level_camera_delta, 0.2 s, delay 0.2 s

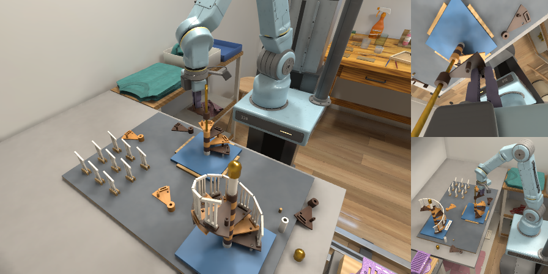R -30 379 628, 0 100 -1, -42 1 91, 9. Base. Camera 566, -1 64 77, 100 1 0

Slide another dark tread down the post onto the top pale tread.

R500546500500500500491
